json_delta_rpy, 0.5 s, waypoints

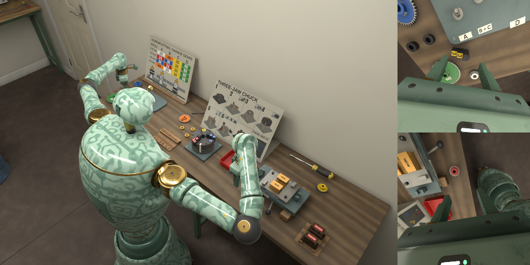R 324 -377 212, 1 0 -100, -100 1 -1, 57. L 457 634 93, 0 -1 -100, -55 -83 1, 66. Base. Camera -296 -781 1212, 49 51 -71, 70 -72 -3

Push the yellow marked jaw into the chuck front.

{"right": {"position": {"x": 0.0, "y": -0.5, "z": -0.3}}, "left": {"position": {"x": 0.9, "y": 13.3, "z": -10.2}, "rotation": {"roll": 0.4, "pitch": -0.3, "yaw": 2.2}}, "base": {"forward": -0.1, "left": 0.2, "turn_left": 0.0}}
